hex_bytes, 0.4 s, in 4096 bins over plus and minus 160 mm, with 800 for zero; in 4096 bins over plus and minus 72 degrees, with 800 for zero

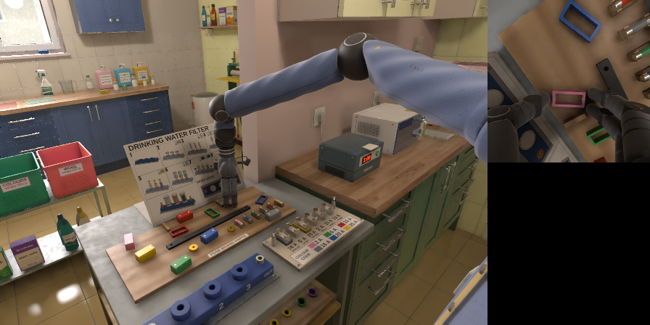R -74 576 959, 0 100 -1, 9 -1 -100, 63, tips 0 -43 177, 15 42 178, -15 42 178. Base. Camera 596, -1 41 91, 100 4 0

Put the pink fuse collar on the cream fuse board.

80D7F97F1800800800BA480083D7FC8007BE8008007C0800800800800
